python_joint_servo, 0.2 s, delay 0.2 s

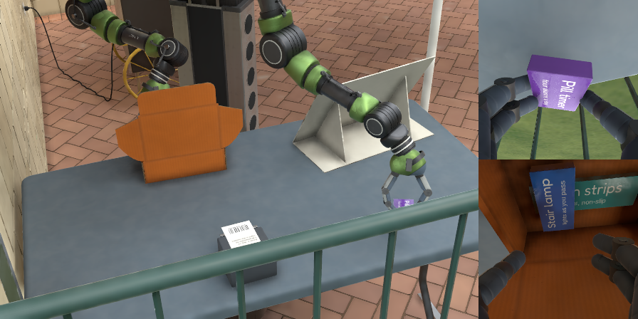R joints -81 -27 110 -44 -97 -36, 231 -25 870, 35 26 -90, -59 81 0, 69, tips 0 -43 145, 12 43 147, -12 42 146. L joints 71 12 65 -5 -30 -136, 300 725 822, 43 10 -90, -22 98 0, 44, tips 0 31 145, 12 -32 147, -12 -28 146. Torso joints 758. Base. Camera 1626 885 1876, -75 -35 -57, -39 92 -5
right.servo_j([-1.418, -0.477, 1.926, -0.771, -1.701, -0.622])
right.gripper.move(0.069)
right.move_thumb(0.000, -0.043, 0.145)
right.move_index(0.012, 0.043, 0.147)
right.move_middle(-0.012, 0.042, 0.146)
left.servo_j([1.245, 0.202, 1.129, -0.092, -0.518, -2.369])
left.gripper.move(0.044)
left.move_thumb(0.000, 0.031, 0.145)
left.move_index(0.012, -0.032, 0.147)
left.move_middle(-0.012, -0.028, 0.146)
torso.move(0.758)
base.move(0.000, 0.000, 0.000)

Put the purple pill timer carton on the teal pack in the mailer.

right.servo_j([-1.418, -0.478, 1.927, -0.771, -1.700, -0.622])
right.move_thumb(0.000, -0.044, 0.145)
left.servo_j([1.211, 0.148, 1.222, -0.116, -0.566, -2.346])
left.gripper.move(0.029)
left.move_thumb(0.000, 0.019, 0.142)
left.move_index(0.012, -0.019, 0.144)
left.move_middle(-0.012, -0.023, 0.145)
